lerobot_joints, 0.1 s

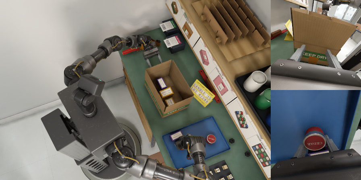R joints 90 56 -117 116 -54 -7 -114, 432 -325 22, 4 20 -98, -98 19 0, 57. L joints 72 27 -132 36 83 71 -49, 592 183 138, -18 -96 -24, -98 18 0, 70. Torso joints 690. Base. Camera 60 -424 1535, 20 35 -91, 84 -55 -3
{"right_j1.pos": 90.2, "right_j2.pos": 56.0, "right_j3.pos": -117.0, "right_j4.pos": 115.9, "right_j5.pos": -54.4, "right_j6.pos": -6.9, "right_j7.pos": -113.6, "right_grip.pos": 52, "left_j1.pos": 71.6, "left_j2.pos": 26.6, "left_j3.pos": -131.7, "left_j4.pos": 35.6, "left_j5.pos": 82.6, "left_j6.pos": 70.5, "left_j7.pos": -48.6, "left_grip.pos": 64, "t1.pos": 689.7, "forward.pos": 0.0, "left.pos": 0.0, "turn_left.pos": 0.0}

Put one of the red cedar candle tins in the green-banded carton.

{"right_j1.pos": 90.1, "right_j2.pos": 56.0, "right_j3.pos": -116.9, "right_j4.pos": 115.9, "right_j5.pos": -54.4, "right_j6.pos": -7.0, "right_j7.pos": -113.1, "right_grip.pos": 16, "left_j1.pos": 71.6, "left_j2.pos": 26.6, "left_j3.pos": -131.7, "left_j4.pos": 35.6, "left_j5.pos": 82.6, "left_j6.pos": 70.6, "left_j7.pos": -48.7, "left_grip.pos": 64, "t1.pos": 689.7, "forward.pos": 0.0, "left.pos": 0.0, "turn_left.pos": 0.0}
